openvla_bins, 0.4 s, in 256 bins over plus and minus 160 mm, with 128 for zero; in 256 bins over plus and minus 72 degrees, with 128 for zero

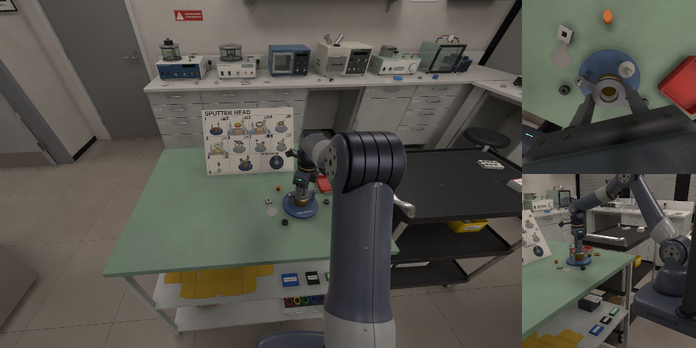R 159 69 796, 0 76 65, 53 -55 64, 55. Base. Head 2 40. Camera 649, 0 -76 -65

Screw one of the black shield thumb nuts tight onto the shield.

128 127 128 128 128 128 161 128 128 128 128 128
